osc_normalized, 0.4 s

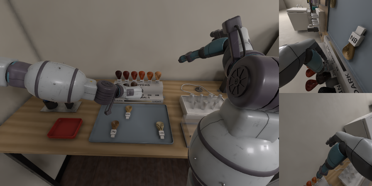R 673 25 402, 62 68 -39, 79 -52 33, 119, tips 21 -14 152, 30 130 154, 6 130 155. L 747 308 71, 77 35 -54, -42 91 -1, 9, tips 22 -37 154, 23 -77 155, 9 -55 82. Camera 226 36 540, 71 32 -63, 42 -91 0

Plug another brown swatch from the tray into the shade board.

[0.000, 0.000, 0.000, 0.000, 0.000, 0.000, -1.00, 0.000, 0.000, 0.000, 0.000, 0.000, 0.000, 0.000, 0.000, 0.000, -0.001, -0.001, -0.017, -0.026, 0.002, 0.049, 1.00, 0.000, 0.000, 0.000, 0.006, 0.004, 0.001, 0.000, 0.007, 0.005]
